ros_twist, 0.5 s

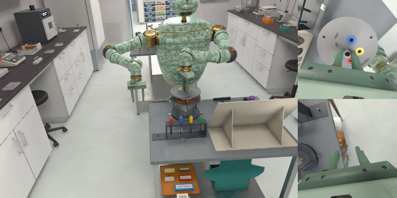R 480 -349 146, 20 0 -98, 0 -100 0, 50. L 456 -53 185, 0 0 -100, -93 -37 0, 24. Base. Camera 1685 -284 821, -87 0 -49, 4 100 -7

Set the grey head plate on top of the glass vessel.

right_twist: {linear: {x: 0.000, y: 0.000, z: 0.000}, angular: {x: 0.00, y: 0.00, z: 0.00}}
right_gripper: {position: 0.050}
left_twist: {linear: {x: 0.001, y: 0.001, z: -0.024}, angular: {x: 0.00, y: 0.00, z: 0.00}}
left_gripper: {position: 0.000}
cmd_vel: {linear: {x: 0.000, y: 0.000}, angular: {z: 0.000}}
